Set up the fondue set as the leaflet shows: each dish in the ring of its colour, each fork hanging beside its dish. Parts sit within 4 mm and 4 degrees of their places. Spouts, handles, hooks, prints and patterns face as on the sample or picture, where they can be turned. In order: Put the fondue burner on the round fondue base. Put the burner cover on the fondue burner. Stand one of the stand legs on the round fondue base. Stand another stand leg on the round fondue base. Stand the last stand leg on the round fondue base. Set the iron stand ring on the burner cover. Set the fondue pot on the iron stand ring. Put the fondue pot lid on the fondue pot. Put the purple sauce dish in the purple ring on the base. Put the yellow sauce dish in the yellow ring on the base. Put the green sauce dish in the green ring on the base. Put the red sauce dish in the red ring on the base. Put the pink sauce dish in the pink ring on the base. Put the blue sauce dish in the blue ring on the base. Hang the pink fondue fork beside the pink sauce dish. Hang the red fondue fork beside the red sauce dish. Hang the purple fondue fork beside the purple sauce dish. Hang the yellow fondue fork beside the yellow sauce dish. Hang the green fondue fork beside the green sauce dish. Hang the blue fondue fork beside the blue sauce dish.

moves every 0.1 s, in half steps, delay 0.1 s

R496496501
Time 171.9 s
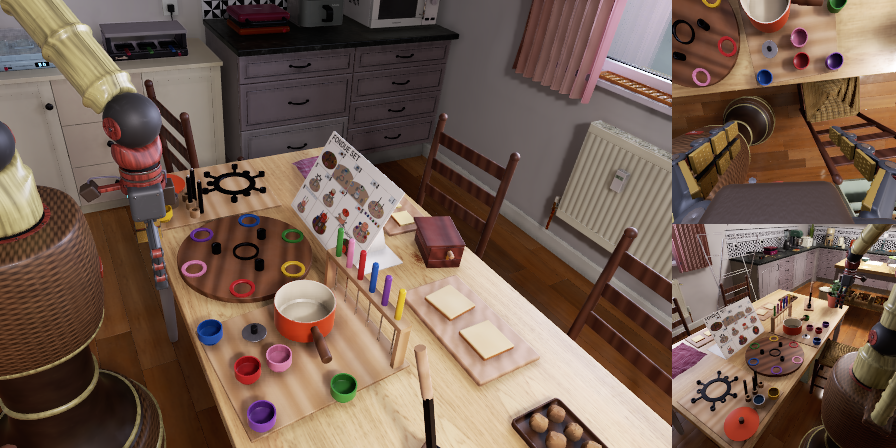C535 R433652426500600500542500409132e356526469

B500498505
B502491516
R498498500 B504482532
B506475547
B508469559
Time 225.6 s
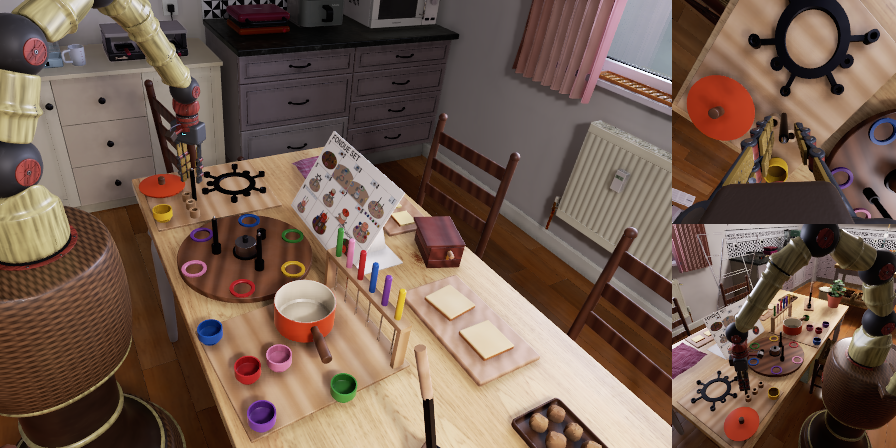C535 R405705596500600500594500466034e379555532

R499508494
hold
hold
hold
hold
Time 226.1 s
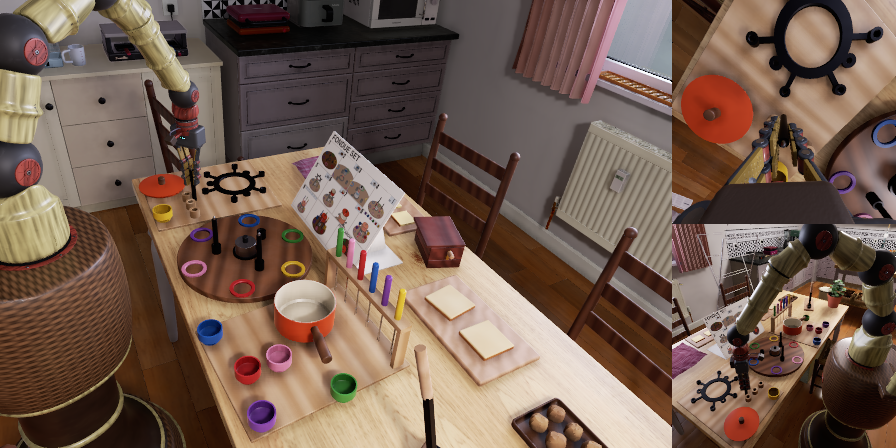C535 R405708595500600500594500466013e379557533

R500496498
hold
hold
R500488498
R500478498
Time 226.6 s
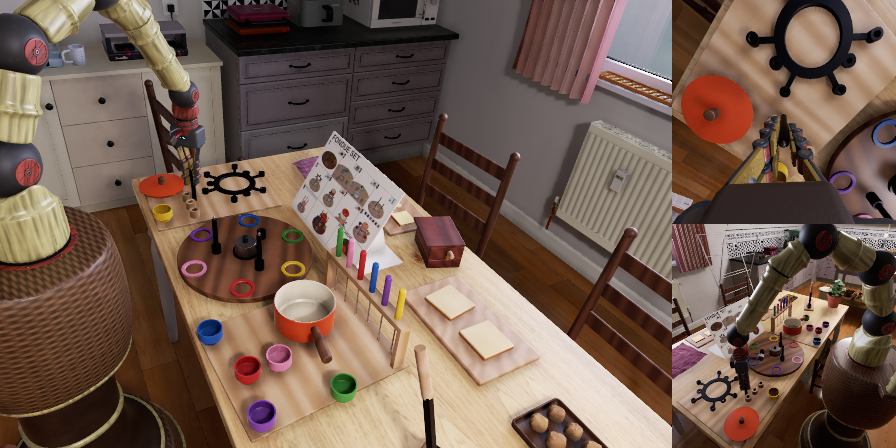C535 R405708596500600500594500466012e379557533

R500460498
R503446493
R512442488
R526450477
R548464461
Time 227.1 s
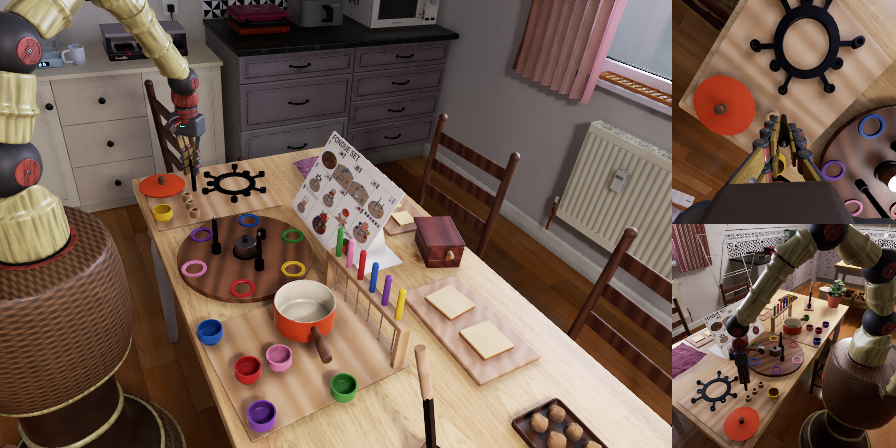C535 R406698595501600501594500466012e378551528

R569472444
R580478436
R581484432
R580488430
R583490432
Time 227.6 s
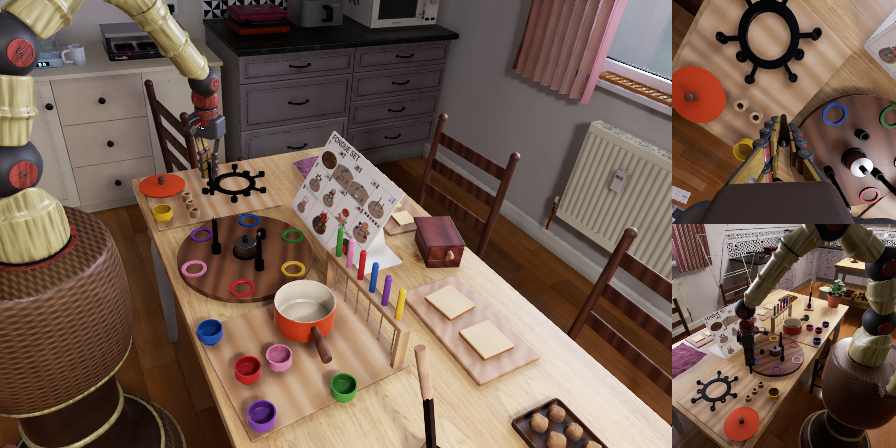C535 R425691579500600501594501466012e385546518

R583492432
R583492432
R583492432
R583492432
R583494432
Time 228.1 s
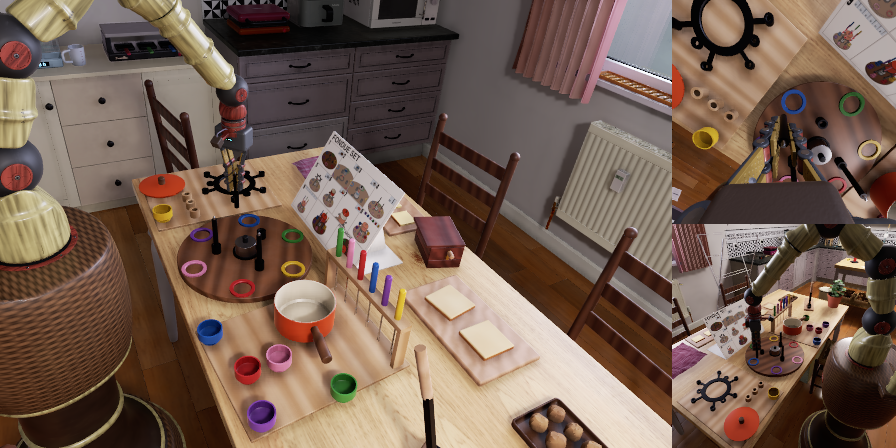C535 R445690563500600501594500466012e394545509

R579496434
R567500445
R549504458
R526512477
R509520492
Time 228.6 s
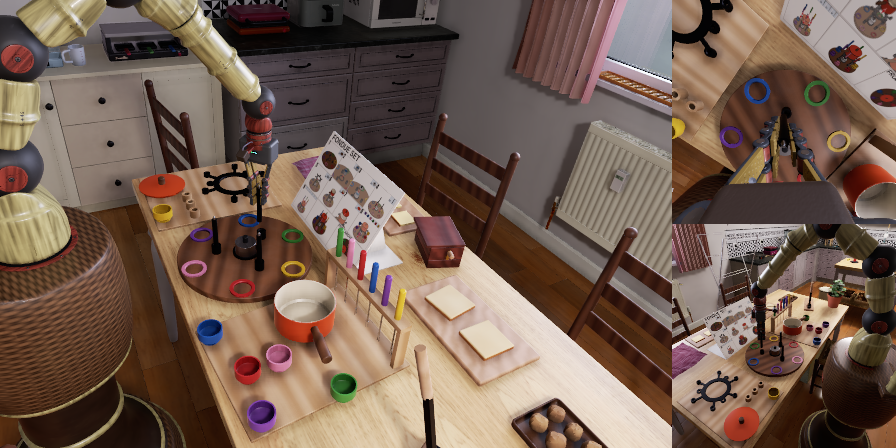C535 R465691547500600501594500466012e404547503

R500518498
R498510500500500500500
hold
hold
hold
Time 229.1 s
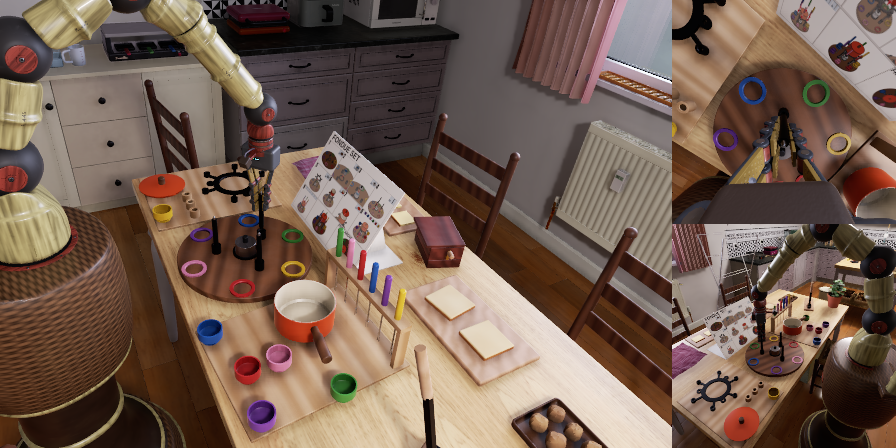C535 R465695547500600500594500466012e406549504

hold
hold
R496496501
hold
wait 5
R500502498
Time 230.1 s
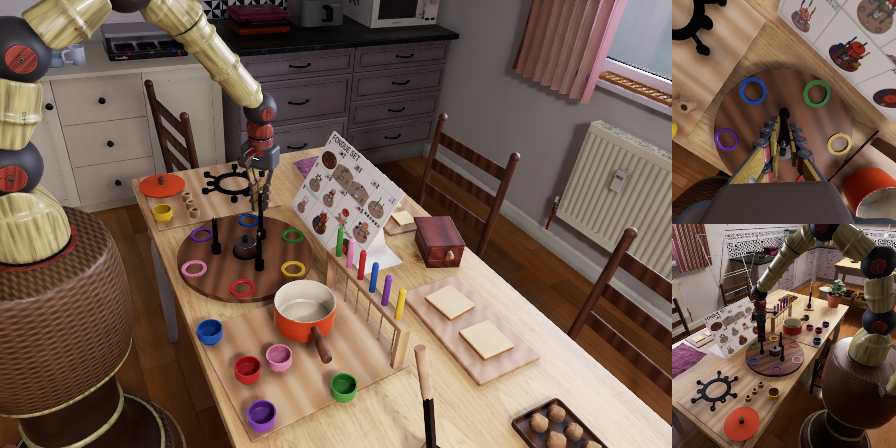C535 R465695547500600500594500466012e406549504

R500510498
R500516498
R498518498
R498522498
R498524500
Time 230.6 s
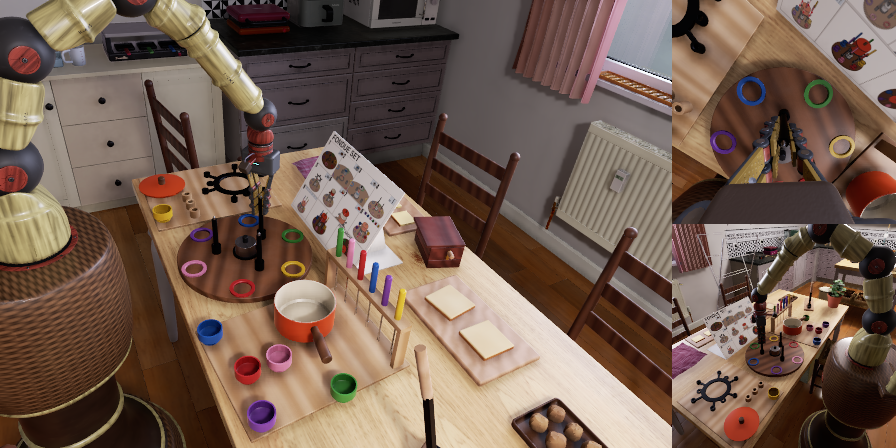C535 R465699547500600500594500466012e407551505

R498526498
R498522498
R498516498
R498508498
R498506498
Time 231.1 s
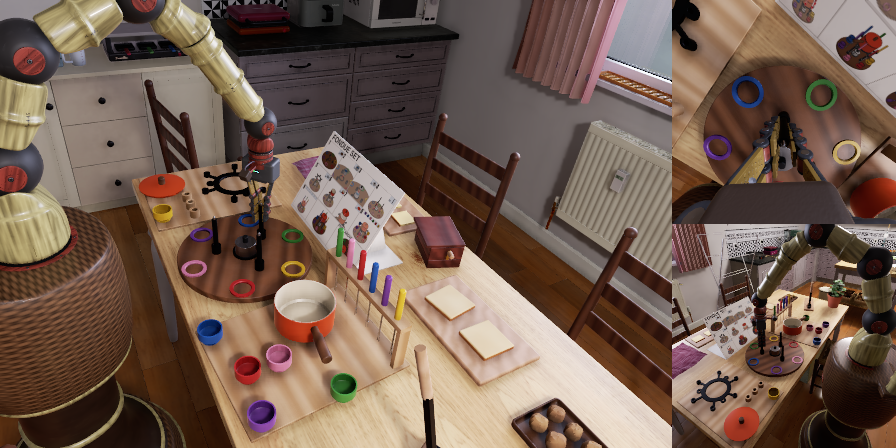C535 R465704547500600500594500466012e410555507

hold
hold
R498508500
R498510498
R498512498
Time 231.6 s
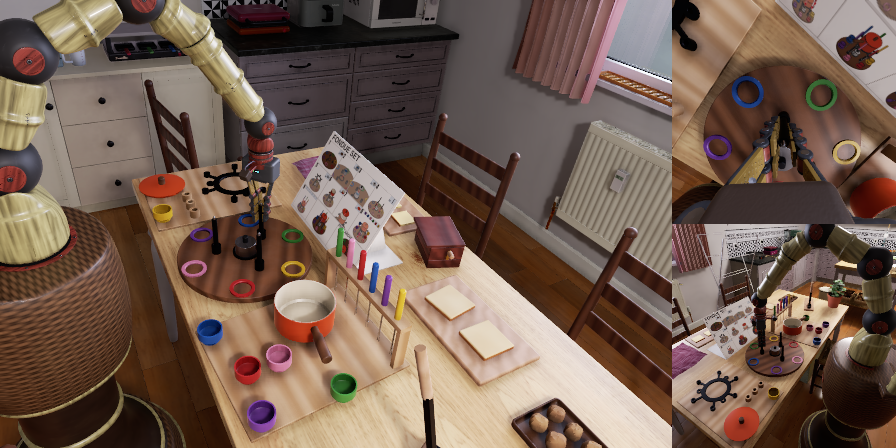C535 R465704547500600500594500466012e410555507

R498514498
hold
hold
R498508498
R498504498
R498498498
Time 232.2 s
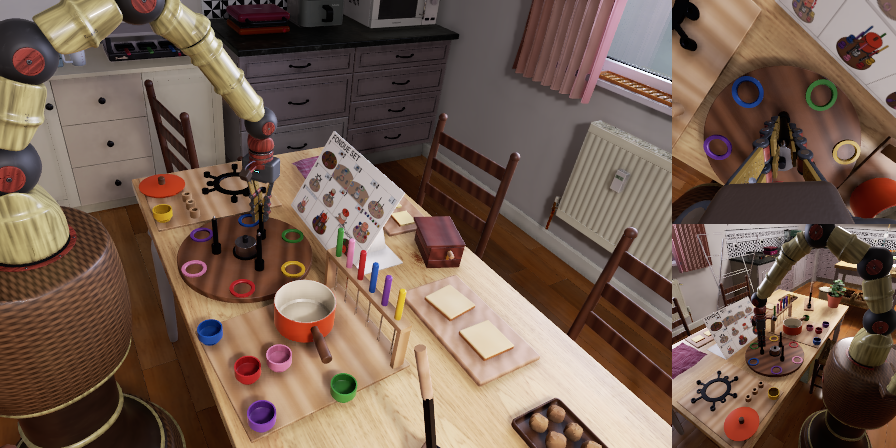C535 R465704547500600500594500466012e410555507

R498496498
R498494498
hold
hold
hold
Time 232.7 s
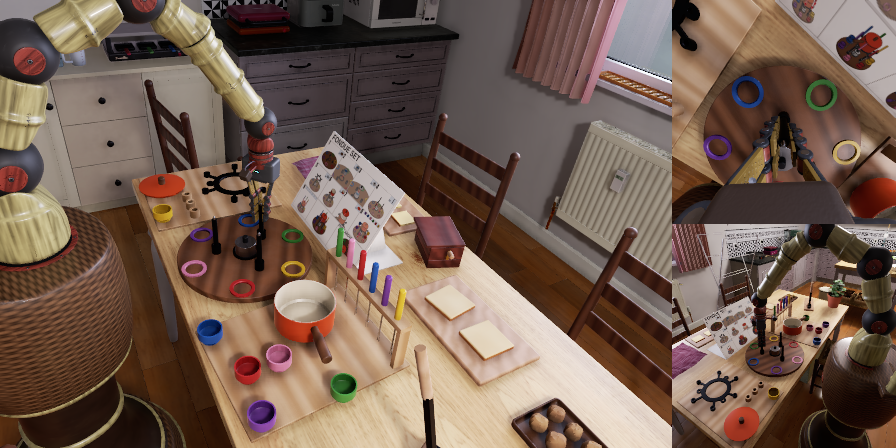C535 R465704547500600500594500466012e410555507

R498496498500500500513
hold
hold
hold
hold
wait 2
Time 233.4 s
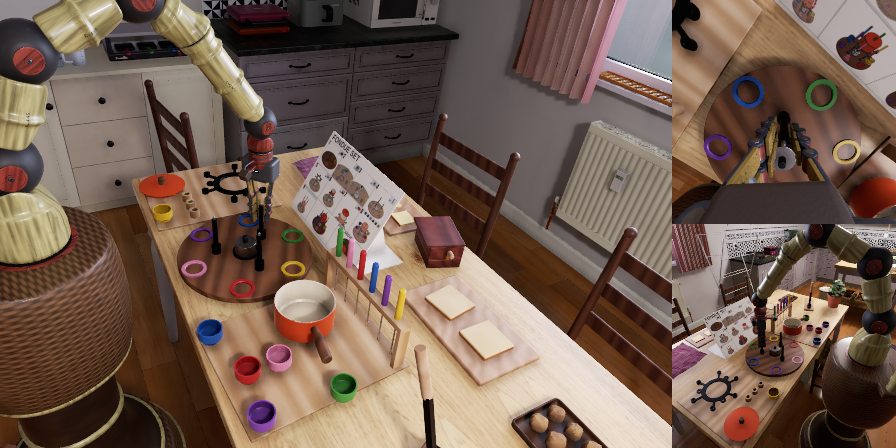C535 R465704547500600500594500466021e410554507

hold
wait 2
R498488498
R498476500
R498450500
R498428502
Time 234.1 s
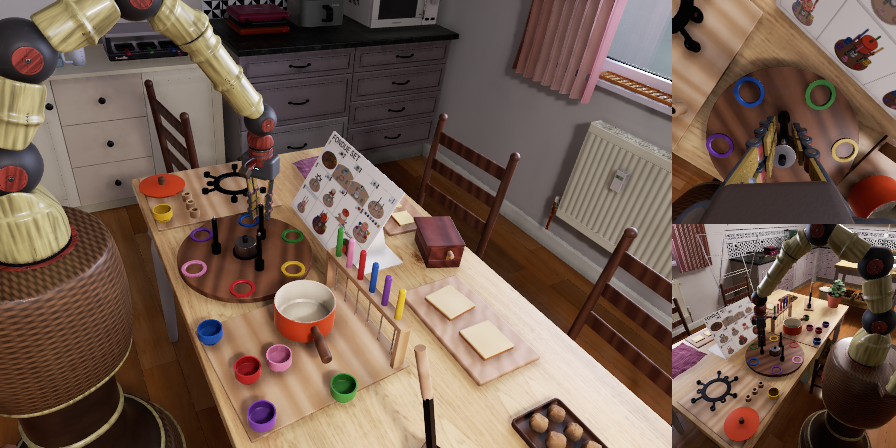C535 R465701547500600500594500466025e409553506

R498406509
R495398515500500500540
R491408530500500500540
R490432545500500502540
R487476561498500502540
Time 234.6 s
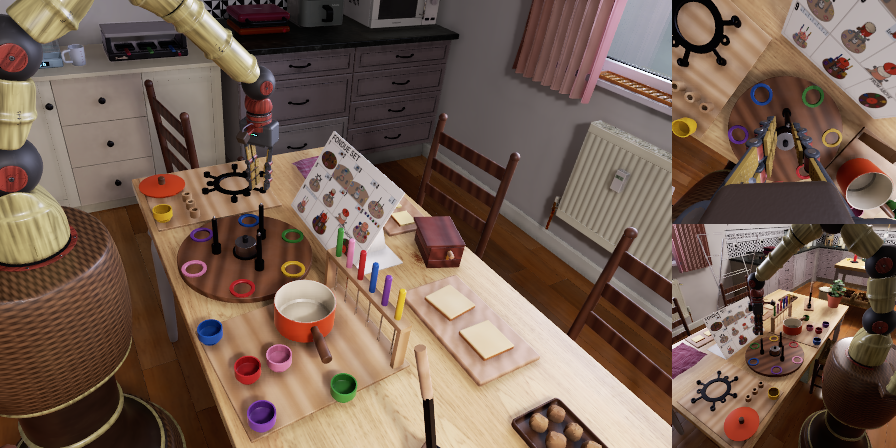C535 R464680551501600501594499466025e400543501

R484512576498500500540
R480536587500502500540
R479540595502502500540
R479542595502500500540
R479544595
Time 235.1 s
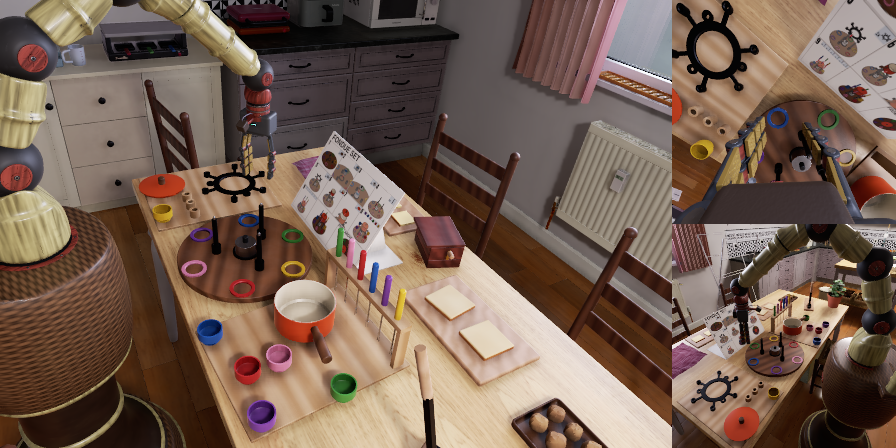C535 R460684575500600499594500465065e401549513

R479544595
R480546597
R480548597
R481548595
R482550591
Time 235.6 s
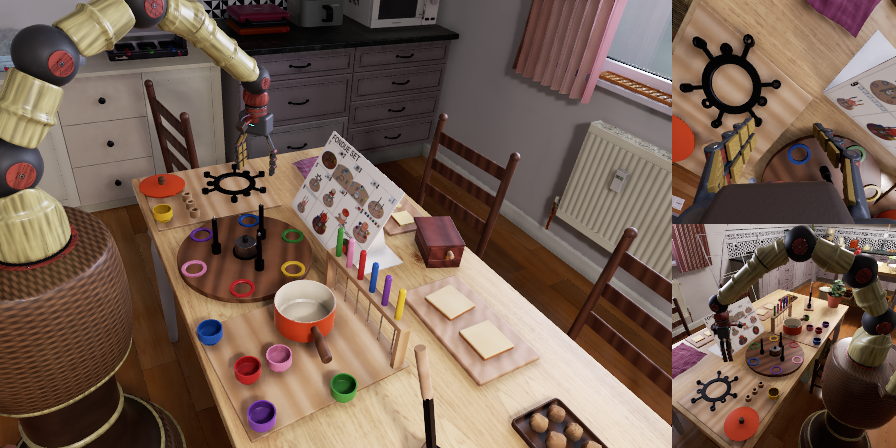C535 R454696601500600499594500465091e403564531

R483552583
R485550562
R491546538
R497542517
R500538502
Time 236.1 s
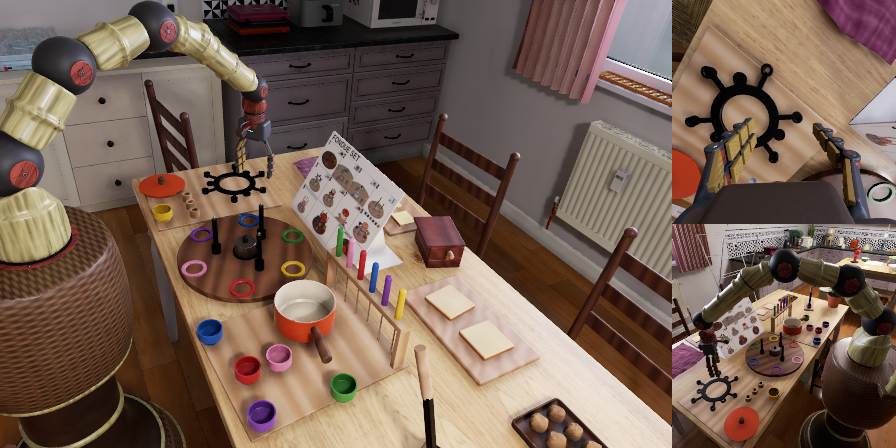C535 R451710619500600499594500465091e403580545

R501528496
R501514496
hold
R500498498
hold
